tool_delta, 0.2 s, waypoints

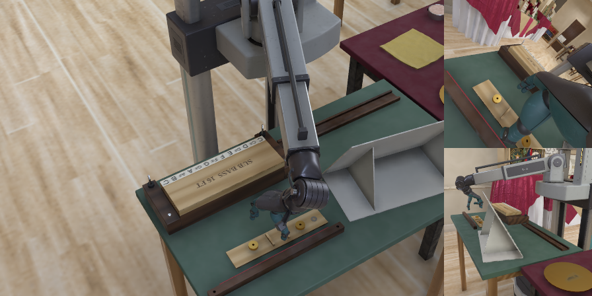R 41 1230 923, -2 100 -1, -71 -1 70, 88, tips 15 -4 122, 23 98 120, 6 99 123, -8 32 78, -18 32 70. Base. Camera 1334, -5 71 70, 100 7 0

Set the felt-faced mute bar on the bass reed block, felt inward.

R501497510500499518499t500499500i500500501m500500500r500499499l500500500 B500500500
